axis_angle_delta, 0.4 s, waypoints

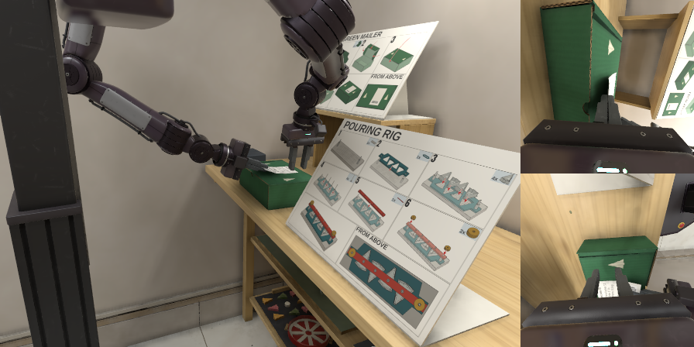R 498 -17 118, 7 25 -97, -99 15 -3, 28. L 448 90 90, 93 -13 -34, 34 -6 94, 0. Base. Camera -75 -734 357, 51 81 -28, 85 -52 3

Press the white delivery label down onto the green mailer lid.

right position: 0.0 0.0 0.0
left position: 0.0 0.1 -0.1; rotation: 0.80 0.59 -0.07 0.1; gripper: 0.0
base: 0.0 0.0 0.0
